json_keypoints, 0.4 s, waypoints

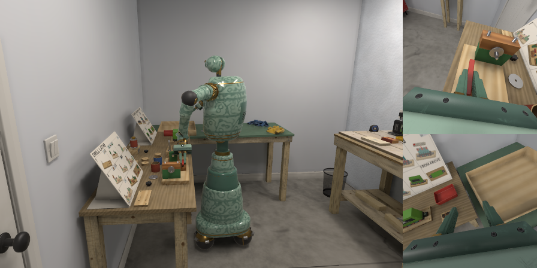R 441 -395 202, 75 16 -64, 21 -98 0, 58. L 61 620 73, -35 75 -56, 91 42 -1, 12. Base. Camera -584 1955 619, 35 -90 -24, -93 -36 -1
{"right": {"points": [351.1, -414.0, 279.0, 433.0, -356.6, 202.1, 449.2, -432.6, 201.9]}, "left": {"points": [103.1, 530.4, 140.3, 74.9, 626.7, 72.7, 46.2, 613.3, 73.0]}, "base": [0.0, 0.0, 0.000]}

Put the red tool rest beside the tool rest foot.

{"right": {"points": [351.2, -414.2, 278.9, 433.1, -356.8, 202.0, 449.3, -432.8, 201.8]}, "left": {"points": [102.7, 529.5, 136.1, 69.4, 623.5, 68.5, 50.9, 614.9, 68.7]}, "base": [0.0, 0.0, -0.001]}
